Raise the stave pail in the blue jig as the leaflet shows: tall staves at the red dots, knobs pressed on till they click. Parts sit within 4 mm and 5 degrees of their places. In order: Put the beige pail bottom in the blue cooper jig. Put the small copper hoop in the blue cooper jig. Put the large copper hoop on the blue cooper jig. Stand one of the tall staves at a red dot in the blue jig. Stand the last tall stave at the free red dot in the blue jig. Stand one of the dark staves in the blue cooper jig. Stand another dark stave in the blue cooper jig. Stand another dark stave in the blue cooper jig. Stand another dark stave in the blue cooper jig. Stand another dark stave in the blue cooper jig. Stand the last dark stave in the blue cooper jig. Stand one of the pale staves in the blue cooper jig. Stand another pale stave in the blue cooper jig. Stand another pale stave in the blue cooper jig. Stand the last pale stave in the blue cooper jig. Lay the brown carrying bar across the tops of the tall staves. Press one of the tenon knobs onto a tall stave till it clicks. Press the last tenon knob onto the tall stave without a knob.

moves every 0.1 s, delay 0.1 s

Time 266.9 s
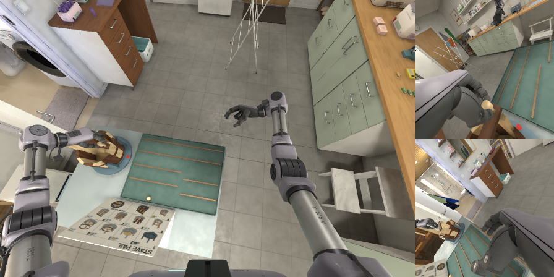C568 R531663341422531445457537582064t514507624i524586625m505586626r489540566l473538559e567621269 L363675314510600501426508433015t515469624i522439626m505439625r488457556l472460551e379613232 E500569

Lr500500502
Lt500495499i500505499m500501500r500501502l500501502
Lr500501502l500501502
L500502501499500501500t501493498
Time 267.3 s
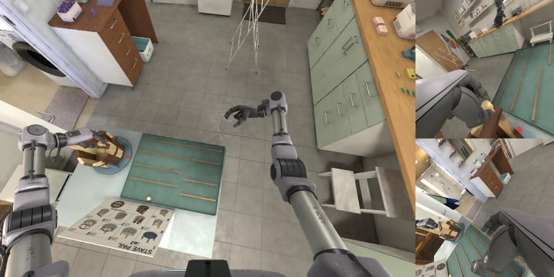C568 R531663341422531445457537582064t514507624i524586625m505586626r489540566l473538559e567621269 L363674314511599502426509433015t515470624i522439626m505439626r488458558l472461553e379613233 E500569

L501505503498500503500
L502507504498500503500t501495499
L501506502r500500501
L500505500l500500501
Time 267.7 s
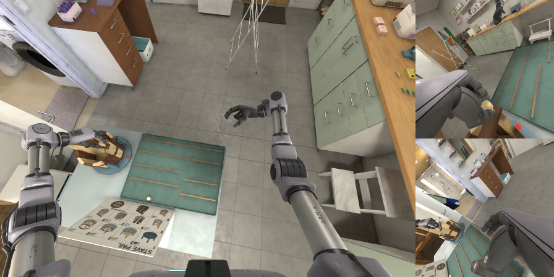C568 R531663341422531445457537582064t514507624i524586625m505586626r489540566l473538559e567621269 L363677315508600499426505433016t515470624i522439626m505439626r488458559l473461553e381614235 E500569

L499505499
L500506500t501495499r500500501
L500506500
L500507500
